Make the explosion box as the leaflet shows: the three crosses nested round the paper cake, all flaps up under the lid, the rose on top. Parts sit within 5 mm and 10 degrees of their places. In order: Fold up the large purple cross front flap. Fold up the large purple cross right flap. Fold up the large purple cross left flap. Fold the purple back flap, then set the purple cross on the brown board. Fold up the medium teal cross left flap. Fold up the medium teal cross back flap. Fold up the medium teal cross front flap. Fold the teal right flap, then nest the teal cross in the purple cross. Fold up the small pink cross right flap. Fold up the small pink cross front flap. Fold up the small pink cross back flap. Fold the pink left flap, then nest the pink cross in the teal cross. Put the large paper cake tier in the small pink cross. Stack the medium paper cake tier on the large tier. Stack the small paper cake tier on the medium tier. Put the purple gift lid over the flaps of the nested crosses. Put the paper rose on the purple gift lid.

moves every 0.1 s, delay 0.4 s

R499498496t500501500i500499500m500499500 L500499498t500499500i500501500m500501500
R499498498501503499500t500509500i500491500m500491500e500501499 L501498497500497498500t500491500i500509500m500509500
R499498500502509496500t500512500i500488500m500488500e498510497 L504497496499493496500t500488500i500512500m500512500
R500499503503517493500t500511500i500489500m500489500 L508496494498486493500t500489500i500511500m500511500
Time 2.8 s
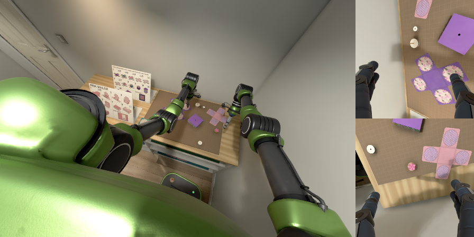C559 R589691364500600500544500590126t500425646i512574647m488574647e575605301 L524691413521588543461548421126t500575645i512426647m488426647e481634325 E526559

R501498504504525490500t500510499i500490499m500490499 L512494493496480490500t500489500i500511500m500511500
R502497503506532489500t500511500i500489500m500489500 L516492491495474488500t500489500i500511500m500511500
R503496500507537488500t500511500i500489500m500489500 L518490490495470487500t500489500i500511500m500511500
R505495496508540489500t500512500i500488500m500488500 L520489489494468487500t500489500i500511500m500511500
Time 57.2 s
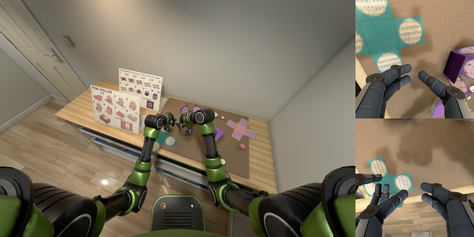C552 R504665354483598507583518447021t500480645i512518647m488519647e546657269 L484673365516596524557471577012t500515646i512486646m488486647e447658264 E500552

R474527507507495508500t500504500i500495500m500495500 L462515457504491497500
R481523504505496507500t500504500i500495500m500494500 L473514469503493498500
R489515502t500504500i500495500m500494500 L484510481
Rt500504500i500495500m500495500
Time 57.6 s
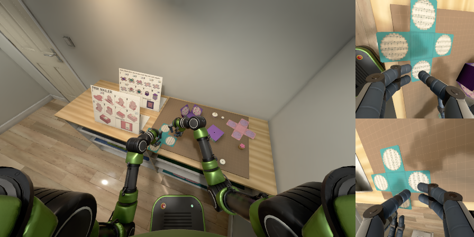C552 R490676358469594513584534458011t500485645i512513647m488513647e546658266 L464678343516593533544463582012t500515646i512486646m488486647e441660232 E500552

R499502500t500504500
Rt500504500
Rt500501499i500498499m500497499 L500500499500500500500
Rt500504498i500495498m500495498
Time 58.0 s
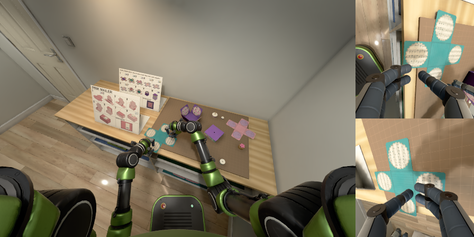C552 R483683360462591516583542464000t500489645i512507647m488507647e546658264 L455682333516591537536459584012t500515646i512486646m488486647e443655214 E500552

Rt500508496i500493497m500493497
Rt500509496i500492497m500492497
Rt500503499i500498499m500498499
R500500499t500501500i500499500m500500499 L500500500
R501505499 L500505500
R501511500t500501500 L500511500
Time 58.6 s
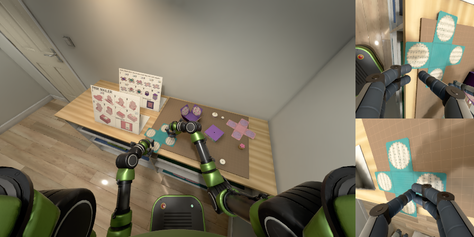C552 R483684360461591516583542464000t500494644i512502646m488502646e546658264 L455683333516591537536459584012t500515646i512486646m488486647e444655213 E500552

R501519500 L501519500
R501523500501500500500m500498500 L501523500
R501527500 L501527500
R501527500 L501526500
R501525500 L501523500500501500500
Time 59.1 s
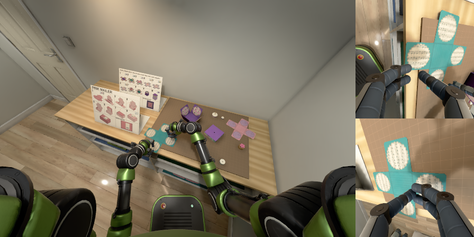C552 R483686360461591516583542464000t500494645i512503646m488503646e546658264 L455685333516591537536459584012t500515646i512486646m488486647e444655213 E500552

R501522500i500499499 L501517501
R500516499 L501509503
R500511499 L502504504
R500510498 L503501505
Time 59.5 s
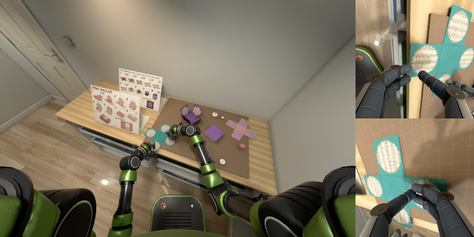C552 R483695360461591517583542464000t500494645i512503646m488503646e546658263 L455694334516591537536459584012t500515646i512486646m488486647e444655212 E500552

Rt500503499m500502501 L503500506
R499509499 L502500505
Rt500505498i500501501m500502501
Rt500509496i500498500m500499500 L501501503m500503500
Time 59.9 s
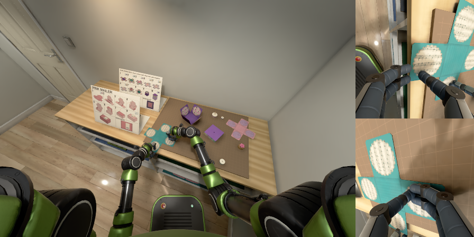C552 R483698361461590518583543464000t500492645i512500644m488499644e546658263 L455697335517591537537459584012t500515646i512486646m488486647e443655214 E500552

Rt500511495i500497499m500497499 Li500503500
Lm500504499
Li500504500
Lm500505499
L501500502i500505500m500505499
R499510499 L501499502
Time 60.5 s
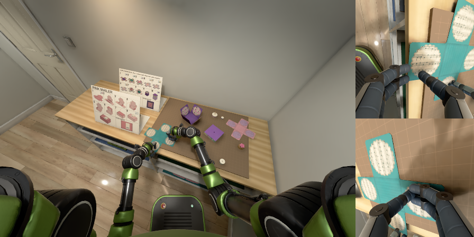C552 R484698362461590518583543464000t500493645i512499644m488499644e546658264 L456697336516592537537460584014t500515646i512484647m488483647e443656215 E500552

L501497502501500500500i500505499m500505499
L501494503502500499500m500505499
L501490503503500499500i500505498
L501485504503500498500i500505498m500505498
L502480506
L504476509
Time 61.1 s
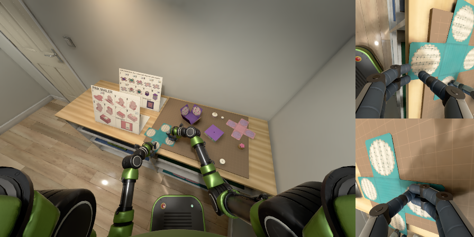C552 R484698362461590518583543464000t500493645i512499644m488499644e546658264 L456696336516592537537460584013t500515646i512485648m488486647e443655215 E500552

L506473514m500506498
L508473518i500505498
R499510498 L510475522m500505498
L511479526500500500500
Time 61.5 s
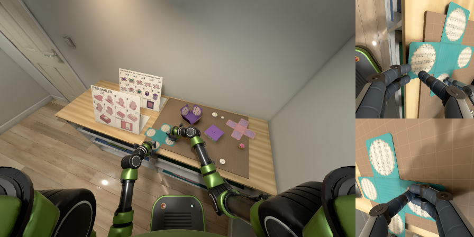C552 R484698362461590518583543464000t500493645i512499644m488499644e547658264 L456692337517590539537457583013t500515646i512485647m488485647e443655215 E500552

L512483528499500501500
L513487530498500501500i500500501
L514492532497500501500i500498501m500499501
L514496533497500501500i500496502m500497502
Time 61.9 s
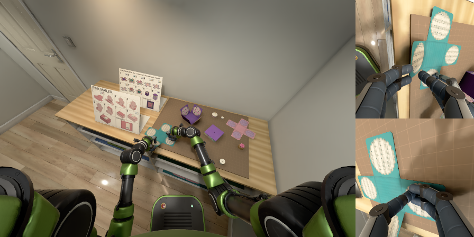C552 R484698362461590518583543464000t500493644i512499644m488498644e547658264 L458683341518590540536457582009t500515646i512489645m488488645e442657220 E500552

L514500533497500501500i500496501m500496502
L513504531496500502500
L513508529495500502500m500497501
L512512527495499502500
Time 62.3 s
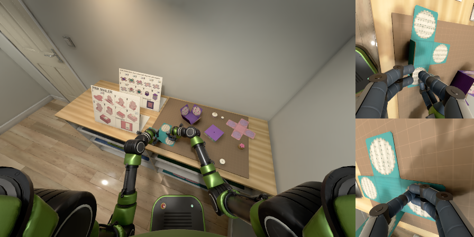C552 R483698361460590518583544464000t500493644i512499644m488498644e546658263 L462678350517591538537459583007t500515646i512490645m488491645e441660232 E500552

L511517525494500503500m500499500
L510521523493500503500
L509524520493500503500
L507524516492500503500
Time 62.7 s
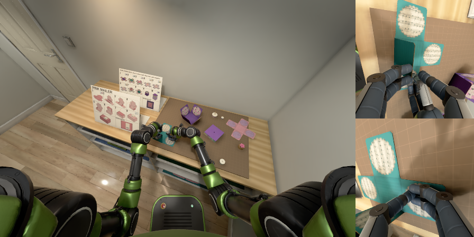C552 R483698361460590518583544464000t500493644i512499644m488498644e546658263 L466679361515593533538463585011t500515646i512487646m488487646e442660246 E500552

L505522511493500503500
L502518507495500503500
L501513503497500502500
hold
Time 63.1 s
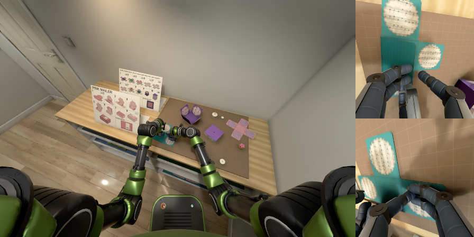C552 R483698361460590518583544464000t500493644i512499644m488498644e546658263 L470686368512596526539471588011t500515646i512487646m488486647e444660256 E500552

L499499497500500500500
L497489492503500499500i500499501
L493480484505500498500
L489473474507500497500
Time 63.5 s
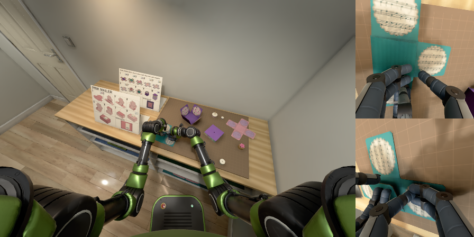C552 R483698361460590518583544464000t500493644i512499644m488498644e546658263 L471692371508598520539479589011t500515646i512487646m488486646e445659262 E500552

L484475467506500497500
L479481463
L476489464500500500500
L473497468495500502500
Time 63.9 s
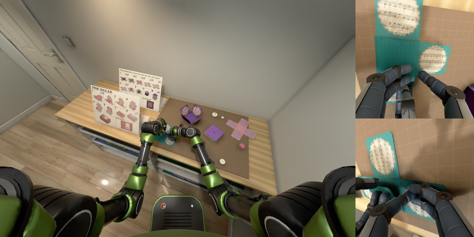C552 R483698361460590518583544464000t500493644i512499644m488498644e546658263 L470689369509597522539477589012t500515646i512486647m488486646e444659259 E500552

L476502474493500503500
L482506480
R500509498 L490506486t500495500i500506500m500504500
R500507498
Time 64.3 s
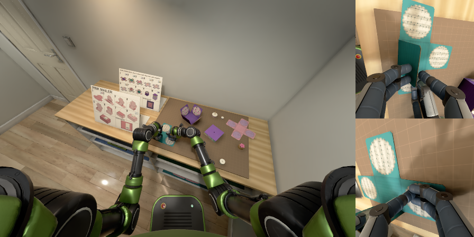C552 R483698361460590518583544464000t500493644i512499644m488498644e547658263 L464682358511596527539471588012t500515646i512486647m488486646e442660246 E500552

R500505498 Lt500494500i500506500m500505500
R500503498 Lt500494500i500506500m500505500
R500499498t500506497i500501500m500501500 Lt500495500m500505500
R500494498t500494500i500513502m500513502 Lt500499500i500501500m500505500
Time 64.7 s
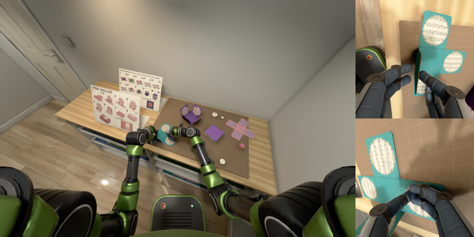C552 R483698361460590518583544464000t500493644i512499644m488498644e547658263 L458684350509597521539477589010t500514646i512487647m488487646e442660241 E500552

R500487498t500480501i500525503m500521503 Lt500496498i500504498m500502499
R500481498i500529502m500525502 Lt500492495i500507496m500505497
R500481498t500481501i500525501m500522501 Lt500488494i500509496m500507496
R500487499i500513500m500515500 Li500509496
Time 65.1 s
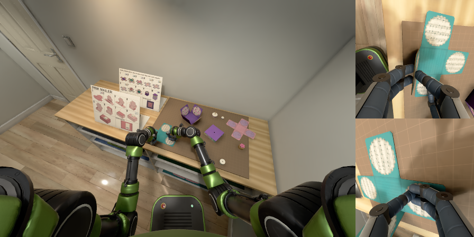C552 R484698361461590518583543464000t500493644i512499644m488499644e547658263 L457684349509597521539478589000t500508646i512493648m488492647e442660240 E500552

Ri500504500m500508500
hold
hold
hold
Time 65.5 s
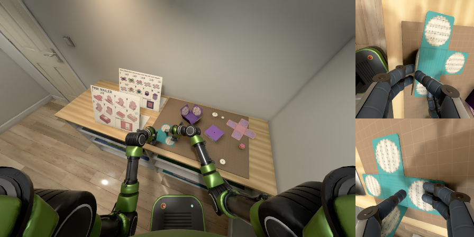C552 R484693360461591517583542464034t500474645i512526646m488523646e547658262 L457684349509597521539478589000t500507645i512493647m488493646e442660240 E500552

hold
R488484515495502495500 L509495499503504502500
R475468531490505489500 L519490499505509505500
R464454545483508480500 L530483498509516509500
R462453548479511474500 L537480498510520512500
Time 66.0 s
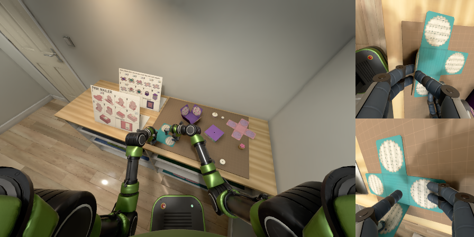C552 R484692360461591517583542464045t500468646i512531646m488531646e546658263 L457684349509597521539478589000t500507645i512494647m488493646e442660239 E500552

R467458544477513470500 L540478498512523514500
R475467536478514468500 L541479497512523515500
R485480526482512471500 L535483497510521513500
R492492518486509476500 L528489497508517511500
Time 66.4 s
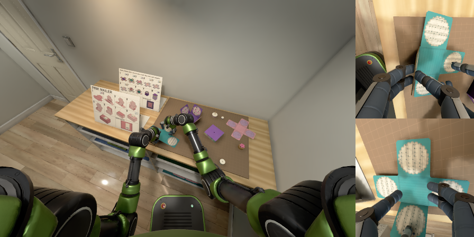C552 R476683370475597507586525455045t500468646i512531646m488531646e539654277 L463680349505596526551475582000t500507645i512494647m488493646e441660239 E500552

R498506509491505484500 L517494498
R501514502495502491500 L509497499502505503500
R506516495
R509512489
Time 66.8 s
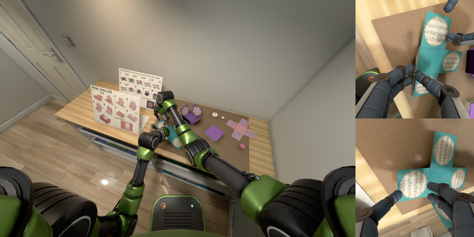C552 R469673382509598483579482442045t500468646i512531646m488531646e521631304 L476674348497593538574476563000t500507645i512494647m488493646e441660240 E500552

R512508486 L501500499
R512504485
R510501488 L499503501498500498500
R508500491499500500500 L498506503495500496500
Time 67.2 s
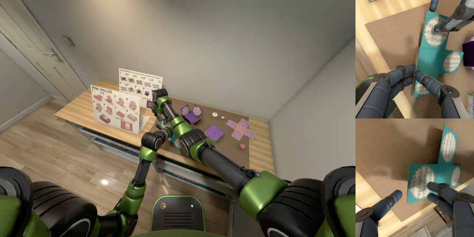C552 R469677383520595476575470441045t500468646i512531646m488531646e514621310 L479673348496591541579478558000t500507645i512494647m488493646e441660241 E500552

R507504496498500499500 L495511506491500493500
R509510499 L494516507488500490500
R513514500 L492519509486500488500t500490496m500508496
R517514500 L492521510485500488500
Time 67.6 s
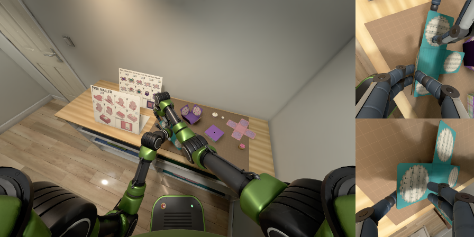C552 R472679378519595477575470441045t500468646i512531646m488531646e517627306 L479674349497592540578478558000t500507645i512494647m488493646e441660241 E500552

R522510497502500501500t500501500 L493518508487500489500
R524503494503500502500 L495514506490500492500
R525496487504500503500 L497508503494500495500t500491496m500511496
R523491481504500503500
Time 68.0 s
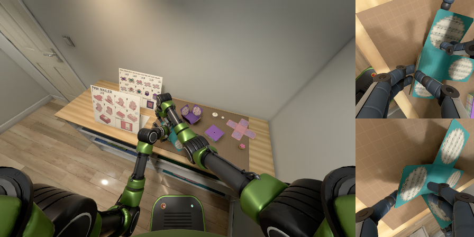C552 R476682378520595475575468442046t500468646i512531646m488531646e519628306 L477679351508596526576477561000t500507645i512494646m488491647e443660245 E500552

R522490476
R521493474
R521498473
R520503474498500499500
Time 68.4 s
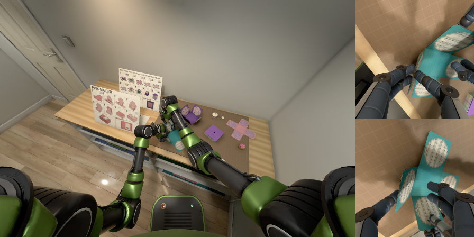C552 R483683376518596478575472440045t500468646i512531646m488531646e524635302 L476684353517597515574477563000t500507645i512495646m488491647e443660251 E500552

R519508476496500497500t500501500
R518512478494500495500
R516517481492500494500
R513520483491500493500
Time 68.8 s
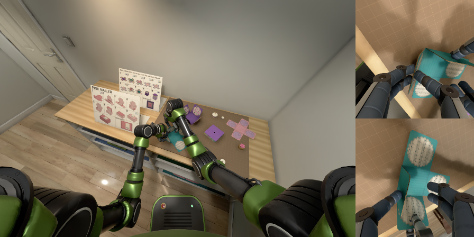C552 R490681368517597480576474440045t500468646i512531646m488531646e529643293 L475684353517597515574477563000t500507645i512495646m488491647e443660252 E500552

R509519488493500494500
R506516491494500495500
R504509495
R501503498499500499500
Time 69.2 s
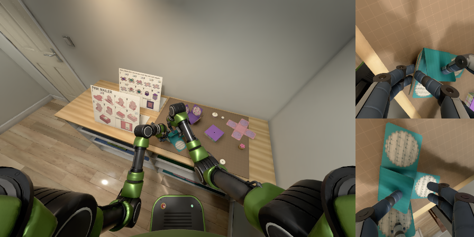C552 R496685361521594473574467442045t500468646i512531646m488531646e532646289 L475684353517597515574477563000t500507645i512494647m488492647e443660252 E500552

R499493501502500502500
R496484505506500504500
R490476513509500507500
R484475519510500508500
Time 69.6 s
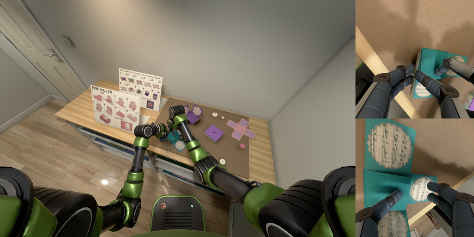C552 R498690358526591468572459444044t500469645i512531646m488531646e532646289 L475684353517597515574477563000t500507645i512494647m488492647e443660252 E500552

R479479526508500507500t500499500
R474486530
R466498532503500503500
R459507532503500503500
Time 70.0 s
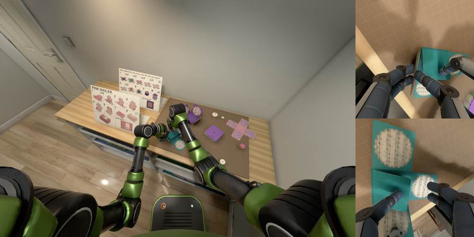C552 R496685361521594474574467442044t500469646i512531646m488531646e532647288 L475684353517597515574477563000t500507645i512494647m488493647e443660252 E500552

R460508531505500503500
R467503530505500503500
R477499523504500503500
R486495516
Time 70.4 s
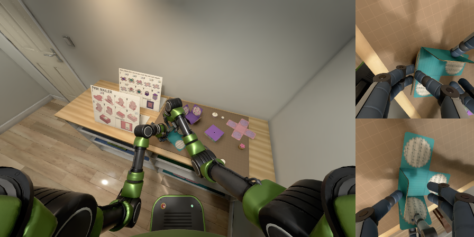C552 R486682371516596479576474440045t500468646i512531646m488531646e528642295 L475684353517597515574477564000t500507645i512494647m488493647e443660252 E500552

R491484511
R494473508
R496474505
hold
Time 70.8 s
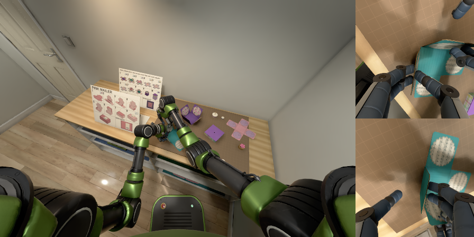C552 R475683381514598483577479439045t500468646i512531646m488531646e522633303 L476684353517597515574477564000t500507645i512494647m488493647e443660251 E500552

R500494500
hold
hold
hold
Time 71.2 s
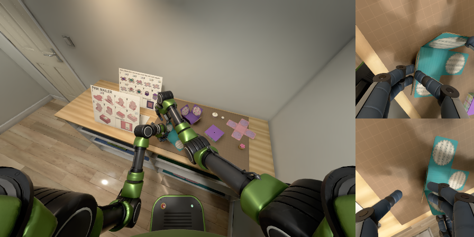C552 R473676384513598484577480439045t500468646i512531646m488531646e520629306 L475684353517597515574477564000t500507645i512494647m488493647e443660251 E500552

hold
hold
hold
R502499499
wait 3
R511495483504501503500 L498497499499499500500
R522491467507502506500 L495494499498498499500
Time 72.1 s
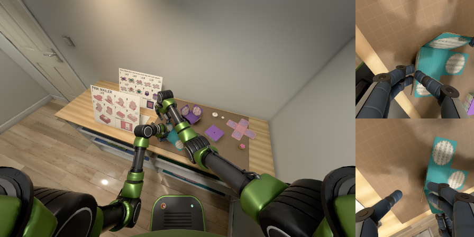C552 R473676384513598484577480439045t500468646i512531646m488531646e520629306 L475684353517597515574477564000t500507645i512494647m488493647e443660251 E500552

R533489449511503510500 L492490499498497498500i500508497m500510495
R539488439513503512500 L490488498498497498500
R541492432515503514500 L488486498497497497500
R541498427517504517500 L486486499496496497500
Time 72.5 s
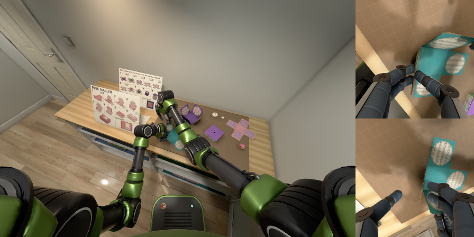C552 R475675382511598486577482438045t500468646i512531646m488531646e520630305 L475684353517597515573478564000t500507645i512494647m488493647e443660251 E500552

R539506427519504519500 L484485500496495496500
R532514433520505521500 L484486499496495497500
R524519445520504520500 L485487499496495497500
R513523462517504517500 L488491499496496497500
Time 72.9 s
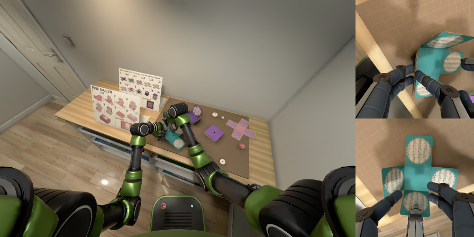C552 R486672363497600501575503434045t500468646i512531646m488531646e533650283 L471680353520597512570477567000t500507645i512493647m488493646e443660253 E500552

R505525478513503514500 L490496500
R500525492508502509500
R497524500505501505500
R493517506
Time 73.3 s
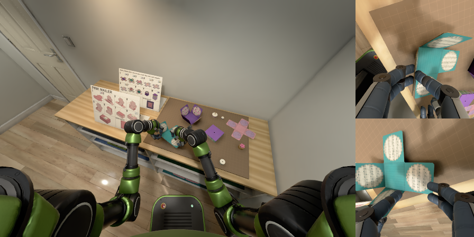C552 R496676343475594525568535435045t500468646i512531646m488531646e551660247 L466675353523597509565478572000t500507645i512493647m488493646e442660256 E500552

R489510509
R487502511
R487498511
R491495508 L501502498501499501500
